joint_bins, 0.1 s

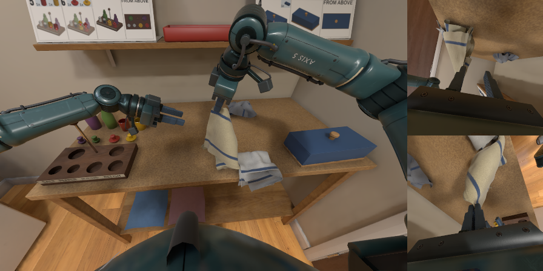R joints 100 34 -77 104 -93 92 2, 486 -91 263, 34 13 -93, -88 40 -26, 3. L joints 86 45 -87 95 135 -41 124, 514 35 210, 12 -89 -44, 99 12 1, 42. Torso joints 301. Base. Head -6 41. Camera 113 -8 476, 75 -7 -66, -10 -100 0

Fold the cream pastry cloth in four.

129 127 125 130 120 128 136 12 131 128 123 133 121 139 137 97 128 128 128 128 128 128
